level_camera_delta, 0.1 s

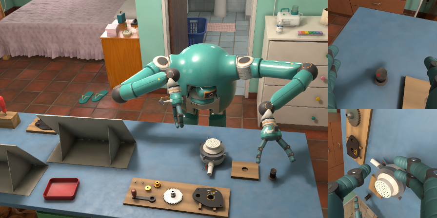R 18 970 1267, 11 79 -60, -13 61 78, 34, tips 0 -26 146, 12 25 147, -12 25 146. L 416 1039 1078, 1 55 -84, -100 0 -2, 126, tips 0 74 146, 12 -72 147, -12 -73 147. Base. Camera 1155, -4 57 82, 100 6 0

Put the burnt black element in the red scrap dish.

R500500500500500500499t500500500i500500500m500499501 L499513499500500500481t500488500i500511500m500511500 B500500500
